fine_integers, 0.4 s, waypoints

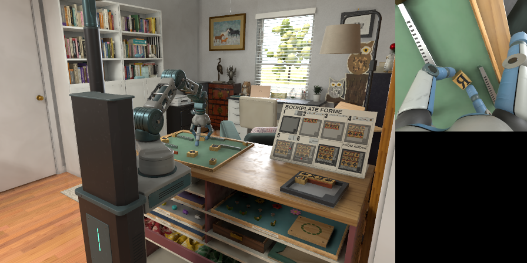R 670 216 31, 19 8 -98, 37 -93 0, 42, tips 0 -31 158, 123 0 139, 0 30 158, -124 0 138. Base. Camera -655 -725 500, 78 57 -26, 59 -81 -1
67040,21578,3088,-30301,-5876,-3159,4213,0,-3072,15781,12345,0,13853,0,3041,15787,-12385,0,13830,0,0,0

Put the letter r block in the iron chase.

67464,21617,3076,-30750,-5680,-800,4507,0,-3172,15781,12348,0,13854,0,3241,15787,-12485,0,13731,6,2,0
